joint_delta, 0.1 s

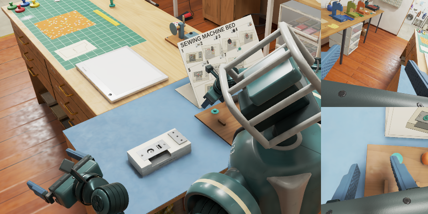R joints 69 71 -73 119 -127 75 49, 497 -337 116, 55 -13 -83, -1 -99 15, 52. L joints -4 63 55 138 -117 74 31, 398 415 404, 99 5 -17, 6 -100 7, 110. Torso joints 406. Base. Camera -286 704 1082, 57 -56 -60, -74 -67 -8

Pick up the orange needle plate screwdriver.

R509530487488504489323500 B500500500
